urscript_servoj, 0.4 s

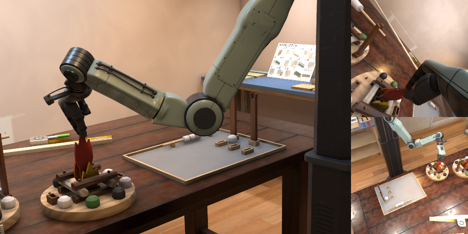R joints -49 26 96 -47 -105 37, 552 319 1131, 3 -30 -95, 97 -20 10, 0, tips 20 47 148, 22 68 150, 8 54 76, -14 48 72. Torso joints 832. Base. Camera -618 1059 1504, 70 -67 -25, -70 -71 -5
servoj([-0.8599, 0.4477, 1.6784, -0.8141, -1.8371, 0.6372])
rq_move(255)
set_thumb([0.020, 0.047, 0.148])
set_index([0.022, 0.068, 0.150])
set_middle([0.008, 0.054, 0.076])
set_ring([-0.014, 0.048, 0.072])
set_torso([0.832])
set_base([0.000, 0.000, 0.0000])

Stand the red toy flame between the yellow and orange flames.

servoj([-0.8547, 0.4133, 1.6396, -0.7996, -1.7841, 0.6874])
set_thumb([0.022, 0.062, 0.143])
set_index([0.025, 0.053, 0.144])
set_middle([0.008, 0.053, 0.076])
set_ring([-0.014, 0.049, 0.071])
